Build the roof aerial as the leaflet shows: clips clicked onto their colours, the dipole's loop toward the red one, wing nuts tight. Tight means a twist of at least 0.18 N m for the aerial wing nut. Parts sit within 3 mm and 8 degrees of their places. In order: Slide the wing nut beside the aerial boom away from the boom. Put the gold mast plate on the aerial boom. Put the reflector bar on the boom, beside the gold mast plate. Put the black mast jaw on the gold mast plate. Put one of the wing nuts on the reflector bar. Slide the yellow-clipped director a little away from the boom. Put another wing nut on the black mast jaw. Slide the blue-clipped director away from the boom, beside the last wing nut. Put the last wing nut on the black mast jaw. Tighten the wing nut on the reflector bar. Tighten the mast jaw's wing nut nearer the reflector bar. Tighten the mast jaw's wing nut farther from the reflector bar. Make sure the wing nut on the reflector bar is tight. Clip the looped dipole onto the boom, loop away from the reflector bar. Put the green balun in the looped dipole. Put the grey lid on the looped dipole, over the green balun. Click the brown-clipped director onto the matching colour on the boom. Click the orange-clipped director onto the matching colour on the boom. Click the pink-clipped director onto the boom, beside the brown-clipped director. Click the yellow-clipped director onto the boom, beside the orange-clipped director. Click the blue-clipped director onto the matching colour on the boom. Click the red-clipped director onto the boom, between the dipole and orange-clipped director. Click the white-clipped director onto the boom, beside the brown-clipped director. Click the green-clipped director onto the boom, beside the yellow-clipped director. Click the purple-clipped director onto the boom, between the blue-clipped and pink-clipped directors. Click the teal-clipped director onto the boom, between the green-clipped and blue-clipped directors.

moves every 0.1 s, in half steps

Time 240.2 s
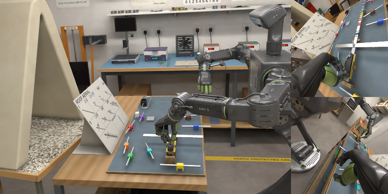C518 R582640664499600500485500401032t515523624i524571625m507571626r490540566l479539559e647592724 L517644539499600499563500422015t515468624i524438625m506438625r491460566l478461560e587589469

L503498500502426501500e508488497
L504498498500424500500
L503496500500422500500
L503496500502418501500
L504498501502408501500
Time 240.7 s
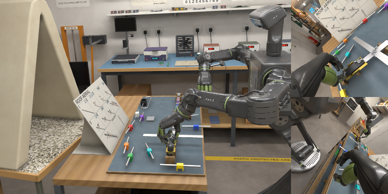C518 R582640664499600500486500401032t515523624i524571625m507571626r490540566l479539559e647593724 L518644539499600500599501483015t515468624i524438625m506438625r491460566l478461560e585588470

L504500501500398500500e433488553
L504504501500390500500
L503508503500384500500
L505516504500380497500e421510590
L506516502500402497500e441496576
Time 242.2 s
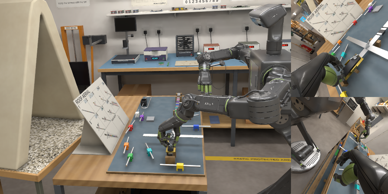C518 R582640664499600500486500401032t515523624i524571625m507571626r490540566l479539559e647591724 L517648539500600499587500451017t516469624i524437626m506438625r491460566l478461560e587587469

L497500500502572501500
L497498500502572501500
L499498502501574498500i500502500e477502517
L499498502501578498500
L500496503500582500500
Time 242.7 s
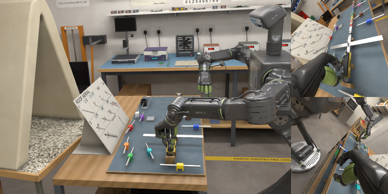C518 R582640664500600500485499401032t515523624i524571625m507571626r490540566l479539559e647593724 L517648540499600499536499407017t516469624i524437626m506438625r491460566l478461560e582588472

L500498503500594500500t498499500i500502499
L500498506501606498500e433508561
L503498505501612498500i499502499
L503498505500614500500e427504583
L505498504500614500500t499498500
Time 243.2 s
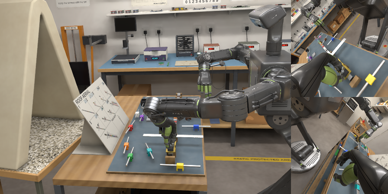C518 R582640664499600500486500401032t515523624i524571625m507571626r490540566l479539559e647592724 L517648541498600500443499418017t515469625i523438625m506438625r491460566l478461560e565590488

L505498504498614499500e442500587
L506498502498614499500
L504496501497598500500t499498499e466492566
L503492500497518500500
L498484499499430502500i501500500e519496463
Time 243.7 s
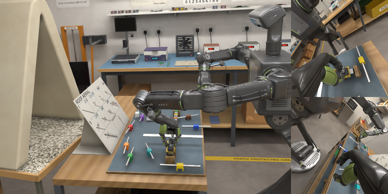C518 R582640664499600499486499401032t515523624i524571625m507571626r490540566l479539559e648592724 L518647542499600501402499481015t515469625i523439625m506438625r491460566l478461560e556590503

L500482494500390500500
L499484492500382500500t500501500
L498488493502380501500t501501500i500499500
Re497504500 L498492496502380501500e574494413
L501496496502384501500e577490421
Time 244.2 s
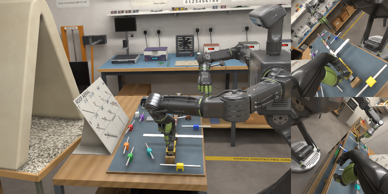C518 R582640664499600500486500401032t515523624i524571625m507571626r490540566l479539559e648592724 L517644541498600500460499408015t515468624i524438625m506438625r491460566l478461560e571589482

L501496496502390501500
L503496497502402501500
L503498497502414501500e549482466
L503498497502422501500
L503496500502426501500
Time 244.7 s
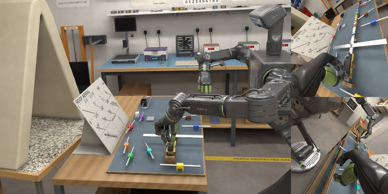C518 R582640664499600500485500401032t515523624i524571625m507571626r490540566l479539559e647592724 L517644539500600499549499413016t515468624i524438625m506438625r491460566l478461560e585586470

L506498500502426501500
L504498498502428501500
L504496498500426500500e493490505
L503496500500420500500
L503498500499416502500
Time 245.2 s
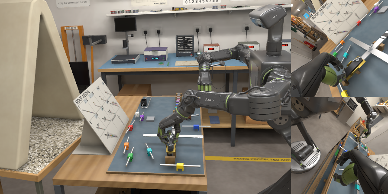C518 R582640664499600500486500401032t515523624i524571625m507571626r490540566l479539559e647592724 L518644539500600500596500472016t515468624i524438625m506438625r491460566l478461560e586584470

L503502500500408500500
L504506501500396500500e429486560
L503510503500388500500
L503514503499382502500
L506514502498406499500e438506571
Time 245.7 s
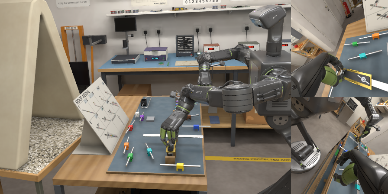C518 R582640664499600500486500401032t515523624i524571625m507571626r490540566l479539559e647593724 L518646540499600502577500564016t515468624i524438625m506438625r491460566l478461560e568583485

L506506502498454499500e470502537
L504500498
hold
hold
hold
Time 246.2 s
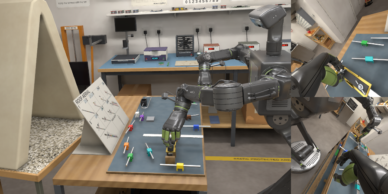C518 R582640664499600500486500401032t515523624i524571625m507571626r490540566l479539559e648592724 L519647540499600501563500578016t515468624i524438625m506438625r491460566l478461560e564584490

L500502500500516500500
L501502498500536500500t501493498i499503499m500504498l500500499
L503500497500558500500t500499500i500502500m500501500l501500500
L501500496500576500500t501491498i499504499m500504499r500499499l501500499e549496444
L500500497500584500500t502483494i499508498m500508497r500500497l500500497
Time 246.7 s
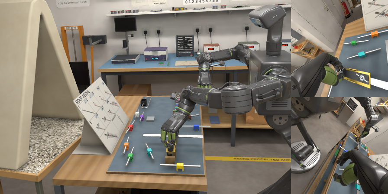C518 R582640664499600499486499401032t515523624i524571625m507571626r490540566l479539559e647592724 L518648540500600500588500547010t516465623i523440625m506440625r491460566l479461559e571584482

L498498499502586501500t500503501i500498501m500499501r500500501l500500501
L497498497502586501500t499506502i501498501
L497498497500584500500t498508503r499500502l500500502
L498498499500574500500t498505501
L500498500502562501500
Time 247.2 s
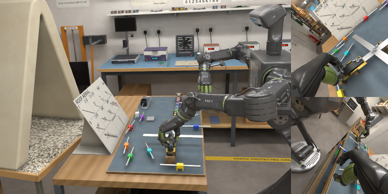C518 R582640664499600500486500401032t515523624i524571625m507571626r490540566l479539559e647592724 L517648539500600500596500472015t515469625i524438626m506439626r490460566l479461560e585585470

L500498500502556501500i500501500e515498492
L502498501500554500500t499499500
L502498501500554500500i500502500
L502500501500556500500t499498500
L502500501500556500500t498497499
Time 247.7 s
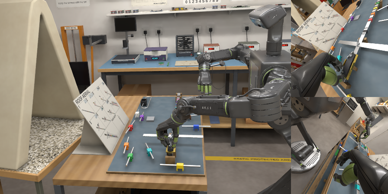C518 R582640664499600500486500401032t515523624i524571625m507571626r490540566l479539559e647592724 L517648540499600500570500428017t516470625i524438626m506439626r490460566l479461560e586585469

L502498501500556500500t498496499
L502500501500556500500i500503499
L502500501500556500500t497495499e473506519
L502498501500556500500t496494499
L503498503502554501500t495493498
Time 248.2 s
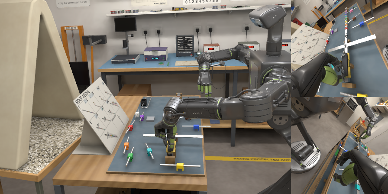C518 R582640664499600500486500401032t515523624i524571625m507571626r490540566l479539559e647592724 L517648540499600500525500403017t518470625i524438626m506439626r490460566l479461560e581587473

L503498503502540501500
L502498501500528500500t494492497i500505498
L502498501500522500500t493491497
L503498503500520500500
L502498501500518500500t492490497i500506498
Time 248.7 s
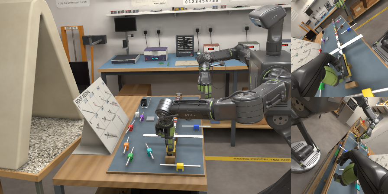C518 R582640664499600500486500401032t515523624i524571625m507571626r490540566l479539559e647592724 L517648541499600501498501400017t518470625i524437626m506439626r490460566l479461560e576589477

L502498501500518500500t491490497e485496514
L503498500500498500500t491489497i500507498
Lt490489496
Lt490488496
Lt491488496
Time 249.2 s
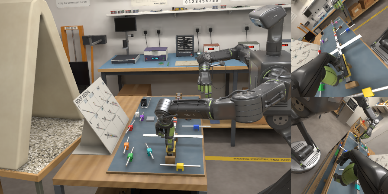C518 R582640664499600500486500401032t515523624i524571625m507571626r490540566l479539559e647592724 L517648541499600501497501400016t517469625i524438625m506439626r490460566l479461560e576588477

Lt490488496i500508498
R499498502t500494500i500506500m500506500 L502498501500496500500t490491496i500504498m500496499
R488500508500504500500t500493500i500507500m500507500 L502496501500466500500
R473502519500512503500 L502494501500442500500t490492496i500503498m500497500
R450506533500524506500 L502494501502456501500i500502499
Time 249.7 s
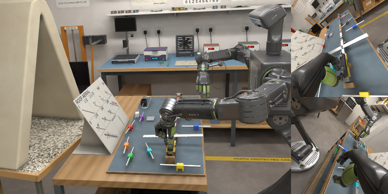C518 R578640666499600500482499402044t515517624i524577625m507577626r490540566l479539559e646593724 L517648540500600501521501402016t511468624i524439624m506436625r490460566l479461560e580588474

R427508547502536507500 L502492501t495494498i500501500
R409510555503546508500 L500482503t498495498
R401512562505552510500 L500468506499498502500t499496499i500500501
R396512563508554509500 L504452522499486502500t501496499
R401510562508552509500 L511450539500474500500t504502501i500498500
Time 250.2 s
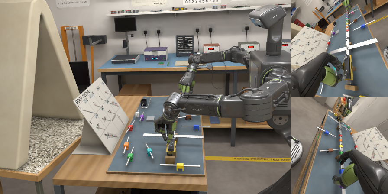C518 R553644681493600505443500418046t515517624i524578625m507578626r490540566l479539559e639596724 L517642543499600501532501405012t508464622i524438625m506435625r490460566l479461560e582586473

R415506551508544509500 L515464550500460500500t506506502i500497500
R432504541506536508500 L513482554498448499500t505506502
R440504535506530505500e463504494 L514490557500444500500
R441504534506530505500 L515494559500444500500
R440504535506530505500 L515500559501442498500
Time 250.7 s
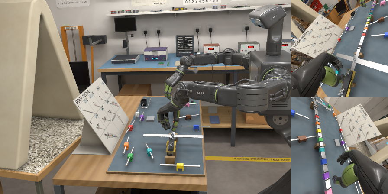C518 R533646693491599512418500442046t515517624i524578625m507578626r490540566l479539559e629599722 L520637558499600500571500429019t515470624i524436625m506435625r490460566l479461560e578579476

R439506537507532504500 L512502559502442501500t500501500e453508541
R434506538507534504500 L512506559502444501500e445528550
R417508546509540505500 L512520556502448501500e442534560
R400510556512548505500 L510532549502460501500
R395510559513552503500 L506534529502478501500
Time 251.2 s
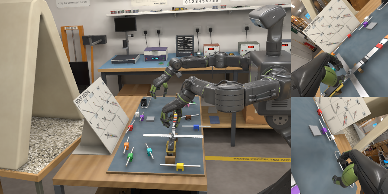C518 R512648706495598521403500475046t515517624i524578625m507578626r490540566l479539559e612602717 L523641574499600500595501470020t515471624i524436625m506435625r490460566l479461560e564584490

R396510558513552503500 L503528508
R407508551511546502500 L503514497
R422510543511538502500 L504504495
R448512529509526502500
R471512515506514502500
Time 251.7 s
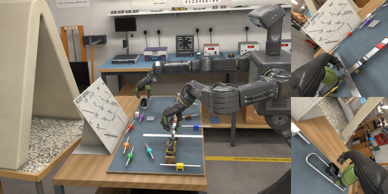C518 R489652719504596529401500513046t515517624i524578625m507578626r490540566l479539559e588603699 L523646575499600501596501473020t515471624i524436625m506435625r490460566l479461560e563587492

R489506509 L503496500
hold
hold
hold
hold
hold
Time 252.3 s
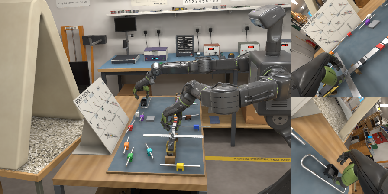C518 R488654721504595530401499515046t515517624i524578625m507578626r490540566l479539559e586604697 L523645575499600501596501473020t515471624i524436625m506435625r490460566l479461560e563586492

L503510497500500497500t501496499i499501499m500502499
L502522494t501487496i499506498m500506497r500499498l500500498
L504526495t501494499i500503500m500503499r500500499l500500499
L503520497t501485496i499507499m500507498r500499498l501500498
L503510500t502480492i498510497m499510496r500500497l501500497
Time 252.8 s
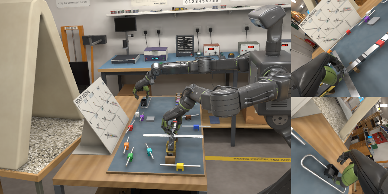C518 R488654721504595530401499515046t515517624i524578625m507578626r490540566l479539559e586604697 L524650574500600501596500473006t516462622i523440624m506440623r490460565l478461558e563589492

Lt502480491
Lt499512503i501496501m500493503r500500502l500500502
Lt498515504m501490504r500500502
Lt498516504i502496501m501490504r500500502l500501502
Lt499508502i501498501m501497502r500500502l500500501
